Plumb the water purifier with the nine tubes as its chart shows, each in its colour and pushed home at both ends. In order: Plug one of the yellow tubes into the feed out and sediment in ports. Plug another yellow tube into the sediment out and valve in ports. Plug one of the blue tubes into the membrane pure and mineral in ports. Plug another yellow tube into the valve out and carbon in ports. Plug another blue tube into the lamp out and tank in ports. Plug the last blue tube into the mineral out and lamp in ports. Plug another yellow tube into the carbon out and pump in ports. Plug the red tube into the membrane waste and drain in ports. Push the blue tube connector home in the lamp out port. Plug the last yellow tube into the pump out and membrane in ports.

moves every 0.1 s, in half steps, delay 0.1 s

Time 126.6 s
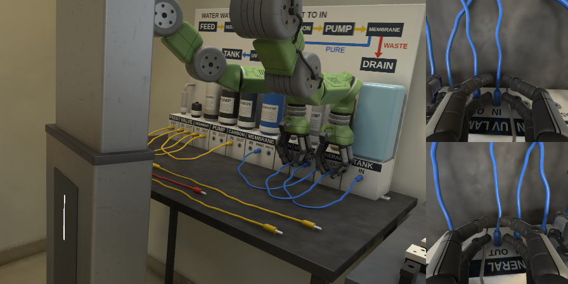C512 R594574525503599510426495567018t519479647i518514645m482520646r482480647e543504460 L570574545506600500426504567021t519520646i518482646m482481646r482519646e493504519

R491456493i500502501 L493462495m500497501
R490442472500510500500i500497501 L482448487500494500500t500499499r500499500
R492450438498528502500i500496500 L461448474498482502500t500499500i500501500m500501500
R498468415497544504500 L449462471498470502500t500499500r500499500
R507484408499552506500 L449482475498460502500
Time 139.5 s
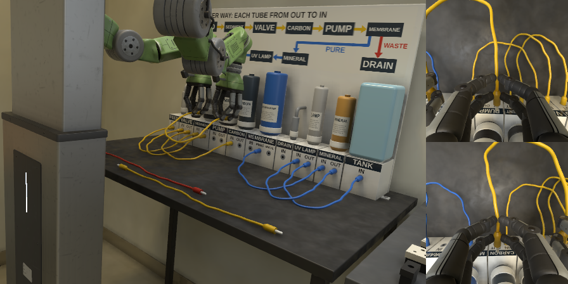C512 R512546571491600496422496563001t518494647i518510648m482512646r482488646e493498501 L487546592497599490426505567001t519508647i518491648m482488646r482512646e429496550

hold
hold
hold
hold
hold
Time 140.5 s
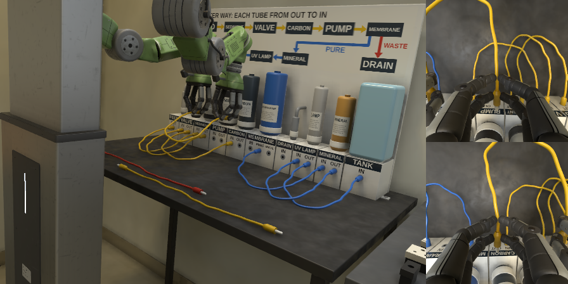C512 R512546570491600496422496563000t518494647i518510648m482512646r482488646e493498501 L487546592497599490426505567001t519508647i518491648m482488646r482512646e429496550

hold
hold
hold
R502512502502500498500 L502512502502500498500
R507534509505500495500 L507532507505500495500
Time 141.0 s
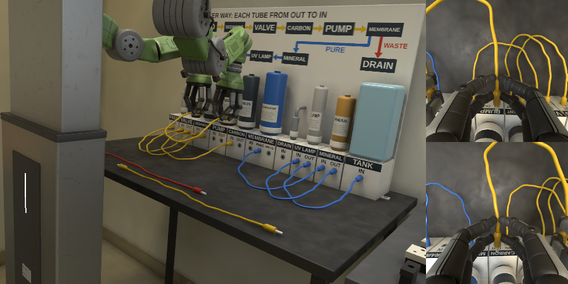C512 R512546570491600496422496563000t518494647i518510648m482512646r482488646e493498501 L487546592497599490426505567001t519508647i518491648m482488646r482512646e429496550

R512554514509500493500 L513554512507500493500
R512568516511500491500 L514568514509498491500
R514574516511500491500 L514574514511498491500
R512572516509500491500 L514570514511500491500
R512562514507500495500 L513560512507500493500
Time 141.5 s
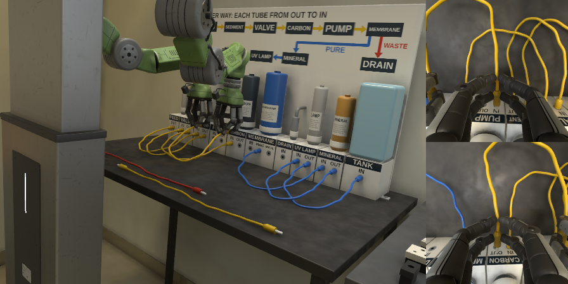C512 R515561575497600502422496562001t519494647i518510648m482512646r482488646e492505500 L491561596503600496426504567001t519508647i518491648m482488646r482512646e428503550

R511550512506500497500 L511550510
R507536507 L507538507
R503526505 L503524505502500498500
R502512500 L502510502
R500502500
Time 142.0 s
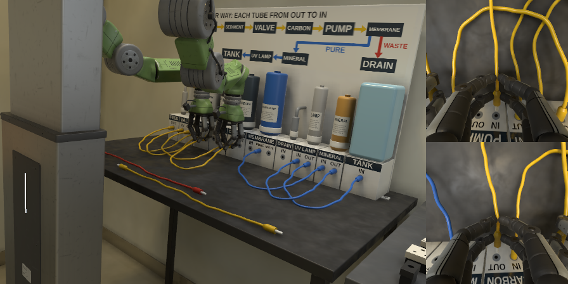C512 R518573578499600506422496562001t519494647i518510648m482512646r482488646e493507501 L493573599506600500426504567001t519508647i518491648m482488646r482512646e429506550

R498498498
L498498498
hold
hold
R505500505t500531480i500457469m500461474r500539474 L506500503500502500500t500469480i500543469m500539474r500461475
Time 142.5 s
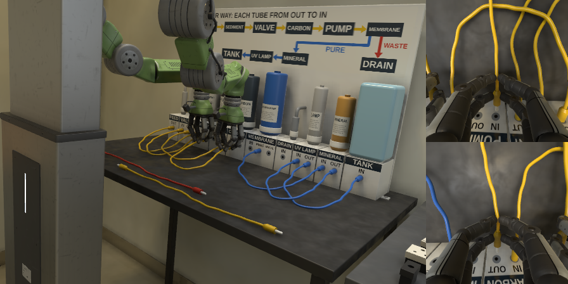C512 R518574578499600506422495562001t519494647i518510648m482512646r482488646e493508501 L493574599506600500426504567001t519508647i518491648m482488646r482512646e429507550

R511502508t500539469i500447452m500450458r500549458 L513502508500504500500t500460469i500552451m500549458r500451458
R514500512t500540467i500446449m500449456r500550456 L516502512t500459467i500553448m500550455r500450456
R514500512t500540467i500446448m500449455r500550455 L514500514m500550455r500450456
R512498514 L512498516
R511498512 L510498514
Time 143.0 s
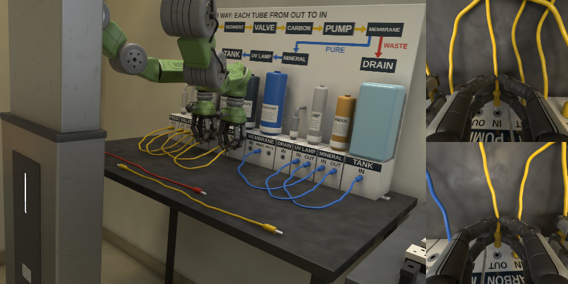C512 R521574581499600506422495562000t519495647i518510648m482512646r482489646e494506504 L496574601506600500427504568000t519507647i518491647m482489646r482512646e433505553

R511496512 L511496512m500550455
R511494512 L511494512
R512492516 L514492516
R517492521 L519492521
R523492525 L521496521
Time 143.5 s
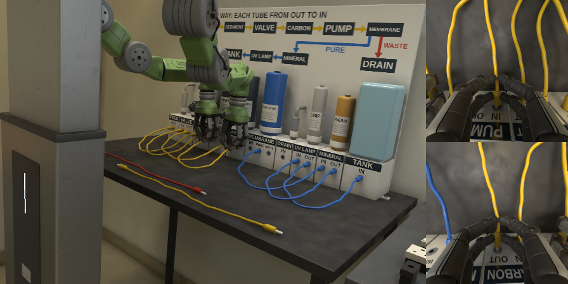C512 R523574583499600506422496562000t519495646i518510648m482512646r482489646e496504508 L499574604506600500427504568000t519507647i518491647m482489646r482512646e436504556

R523492527 L524492528
R528490534502500498500 L530490534
R531492539 L532494535
L528494532
R523494527r500549456 L526494530
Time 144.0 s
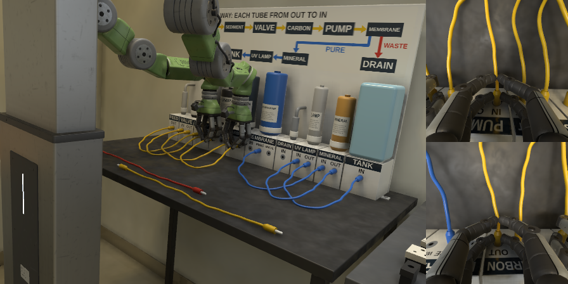C512 R525573585499600505421496562000t519495646i518510648m482512646r482490645e499501513 L500573606505600498427505568000t519507647i518491647m482489645r482512646e440501560

R512498516 L516496518
R501500504 L505498507
R496500497 L500500500
R493500493 L497500495
R493500493 L497500495
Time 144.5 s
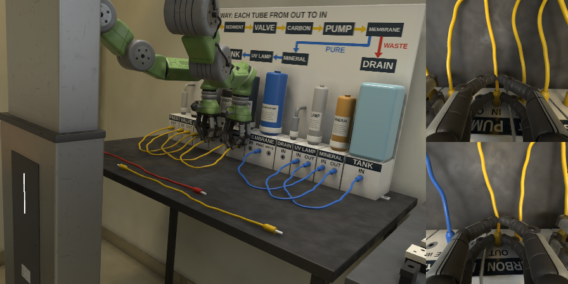C512 R525573585499600505422496562000t519495646i518510648m482513646r482490645e498503510 L500574606505600499427504568000t519507647i518491647m482489645r482512645e438503558

hold
R495500495
hold
hold
R497500495t500538469i500446449m500449456r500549457 L500500498t500460468i500553449m500550456
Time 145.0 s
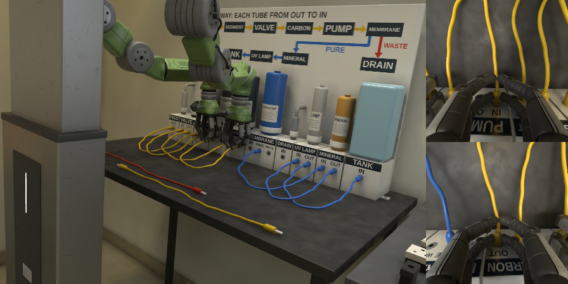C512 R525573585499600506422496562000t518495646i518510648m482512646r482490645e497504509 L500574605506600500427504568000t519507647i518491647m482489645r482512646e436504556

R496500497t500528479i500456465m500459470r500539471 Lt500471479i500543466m500540471r500459471
R496500497t500504495i500484490m500484492r500513493 L500500500t500494494i500514490m500514492r500485492
R498500498t500485500i500508498m500506500r500492500 Lt500512499i500490498m500492500r500507500
Rt500483501i500513499m500510501r500489501 L500500500t500514500i500485500m500489501r500510501
R498496498t500482502i500515500m500511501r500488501 L500494500t500515502i500483502m500488502r500511502
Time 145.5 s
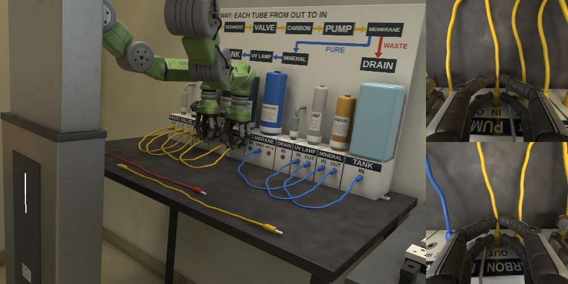C512 R524573585499600506422496562002t518492644i518510646m482513646r482487645e497503509 L500574605506600500427504568004t519510645i518491645m482487645r482513645e436504557

R495470495t500493501i500509501m500507501r500493501 L497468495t500506501i500492501m500493501r500507501
R490444486500504500500t500500501i500502500m500502500r500498500 L485444490500496500500t500500501m500498500r500502500
R477444463500522500500t500502500i500499501m500499500r500501500 L451444489500480500500t500498500i500501500m500501500r500499500
R470458441498540502500 L416458493498464502500
R474478438497552504500 L402478505496452501500
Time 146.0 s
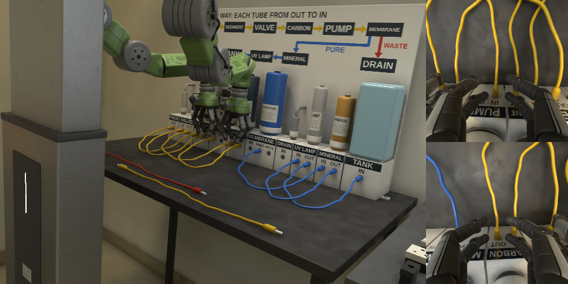C512 R523565582500600506426496567029t518477647i518523646m482523647r482477646e495504505 L496565605506600500423505564029t519522647i518477646m482477647r482523647e432504554

R487492450497556504500 L406492519496446501500
R495500461497558504500 L415502533495444503500
R500502468497558504500 L422502542497444504500
R502502468497556504500e495506479 L423500544497444504500
R502500468497556504500e496508481 L424500542497444504500e483496508
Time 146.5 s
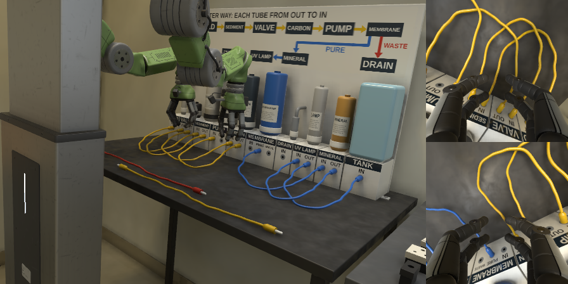C512 R519562569500600505467495594028t518478646i518522647m482522647r482478646e491506494 L473562611505600500403505522028t519522647i518478647m482478647r482522647e421506551

R502498468498556502500 L424498540497444504500
R503498466498556502500 L424498542498444502500
R502500468497558504500 L424500542498444502500
R502502470497558504500 L425502544497446504500
R502504470498556502500 L426504542497446504500
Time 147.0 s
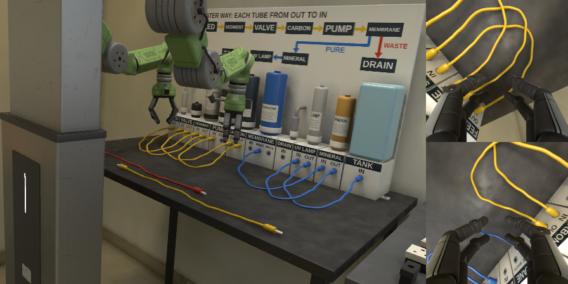C512 R520562561499600503519497598028t518478646i518522647m482522647r482478646e490506488 L452563622504600499405504470028t519522647i518478647m482478647r482522647e417506553

R502506468498554502500 L426506540497446504500
R500510470498548502500 L433508533500452502500
R498512473500540502500 L444510525500462502500
R499512480500530502500 L460512515500472502500
R500510484500520502500 L472508510500482502500
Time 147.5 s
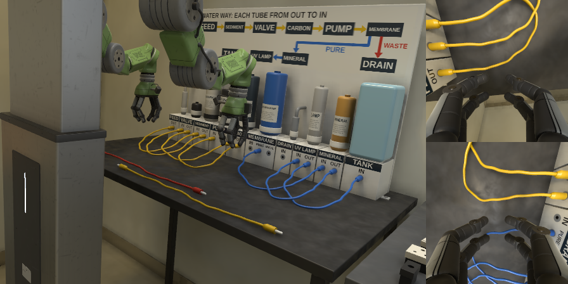C512 R520565554498600502560499580028t518478646i518522647m482522647r482478646e488506483 L434565632503600498427501432028t519522647i518478647m482478647r482522647e413506559

R501504492500510500500 L485504504500490502500
hold
hold
R499500496
hold
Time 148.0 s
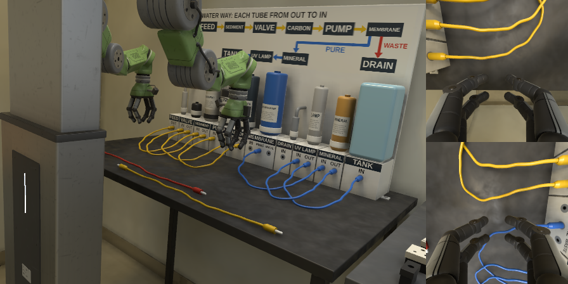C512 R520566552498600502568500574028t518478646i518522647m482522647r482478646e488507481 L431566634502600497433500425028t519522647i518478647m482478647r482522647e412507560

hold
hold
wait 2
B497499500
L500498498 B488497500
B475494500
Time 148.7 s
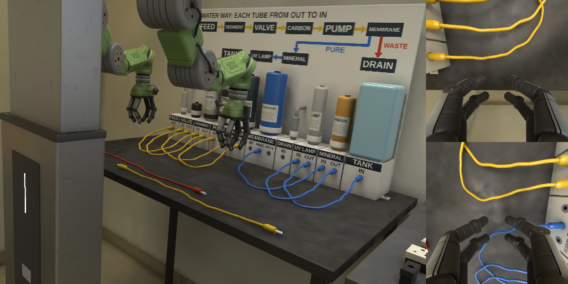C512 R520566552498600502568500574028t518478646i518522647m482522647r482478646e488507481 L431566634502600498433500426028t519522647i518478647m482478647r482522647e412507560

B463492500
B452489500
B444487500
B438485500
B437485500
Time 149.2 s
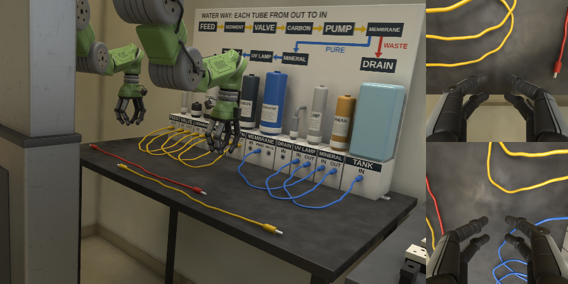C512 R510566533498600502568500574028t518478646i518522647m482522647r482478646e477507461 L421566615502600498433500425028t519522647i518478647m482478647r482522647e402507540

B439486500
B445487500
B451489500
L502502502 B461491500
B473494500
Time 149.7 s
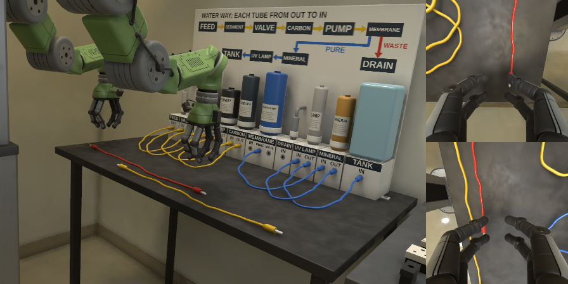C512 R495566505498600502568499574028t518478646i518522647m482522647r482478646e463507434 L406566587502600498433500426028t519522647i518478647m482478647r482522647e388506513

B486496500
L503504505500500500500
L505504507
hold
hold
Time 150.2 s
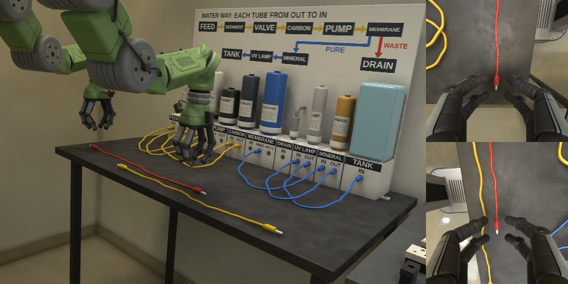C512 R492566498498600502568499574028t518478646i518522647m482522647r482478646e460507427 L403566580502600498433500426028t519522647i518478647m482478647r482522647e385507506

hold
hold
hold
hold
hold
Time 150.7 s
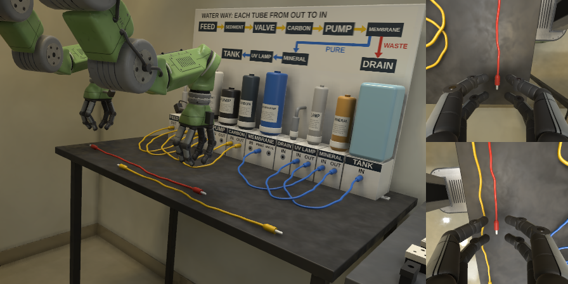C512 R492566498498600502568500574028t518478646i518522647m482522647r482478646e460507427 L402566580503600498433500426028t519522647i518478647m482478647r482522647e384507506

hold
R501510496 L500510498
R501526490 L499524494
R504544488 L499542492
R505554491 L501552492500502500500
